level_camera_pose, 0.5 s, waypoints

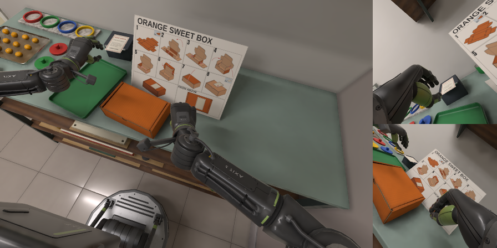R 1 525 292, -2 94 35, -6 -35 93, 0, tips 14 43 124, 22 52 126, 4 51 125, -12 51 122, -28 53 109. L -320 508 579, 16 71 69, -16 71 -69, 21, tips 15 -29 124, 21 -64 126, 4 -65 125, -13 -65 121, -27 -67 109. Base. Camera 1510, 6 89 46, 100 -6 0
R500631323498594535494465593000t500500500i500500500m500500500r500500500l500500500 L420627395516571569484571431021t500500500i500500500m500500500r500500500l500500500 B500500500

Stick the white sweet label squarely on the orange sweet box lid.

Rt501503499i500498499m500499500r500501500 L422634403517567572485574435021m500501500
